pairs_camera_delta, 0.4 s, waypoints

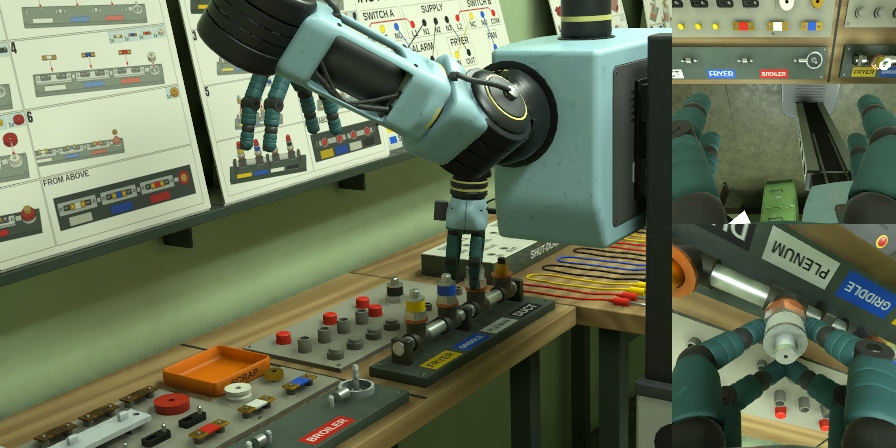R 208 85 1824, -3 97 24, -19 23 -95, 23, tips 18 -19 130, 19 21 131, -19 6 126, -19 -4 125. L -56 -116 1415, 6 97 23, 60 -21 77, 112, tips 19 66 131, 19 -66 131, -19 -66 131, -19 66 131. Base. Camera 597, -5 -97 -23

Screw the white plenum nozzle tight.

R: position x=+10 y=-3 z=+12 rotation rx=+3.1 ry=+52.4 rz=+11.8 grip=-14 thumb thumb_x=+0 thumb_y=+25 thumb_z=-11 index index_x=+0 index_y=-39 index_z=-21 middle middle_x=+0 middle_y=-20 middle_z=-12 ring ring_x=+0 ring_y=+19 ring_z=-12 | L: position x=+0 y=+0 z=-1 rotation rx=+0.1 ry=+0.0 rz=+0.0 | base forward=+0 left=+0 turn_left=+0.0
